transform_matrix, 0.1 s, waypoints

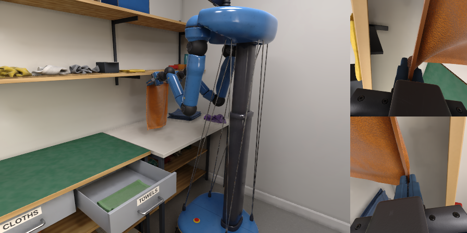R 566 -111 1219, 91 0 -41, 41 0 91, 6. L 570 112 1219, 91 1 -41, -41 0 -91, 7. Base. Camera -585 1248 1383, 60 -76 -25, -78 -62 1
right matrix: 0.004 0.411 0.912 0.566 1.000 0.000 -0.005 -0.111 -0.002 0.912 -0.411 1.219; gripper: 0.006
left matrix: 0.003 -0.411 0.912 0.570 -1.000 0.004 0.005 0.112 -0.006 -0.912 -0.411 1.219; gripper: 0.007
base: 0.000 0.000 0.000

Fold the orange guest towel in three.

right matrix: 0.006 0.415 0.910 0.567 1.000 -0.009 -0.003 -0.112 0.007 0.910 -0.415 1.218; gripper: 0.007
left matrix: 0.001 -0.409 0.912 0.570 -1.000 0.003 0.003 0.114 -0.004 -0.912 -0.409 1.219; gripper: 0.000
base: -0.001 0.000 0.000
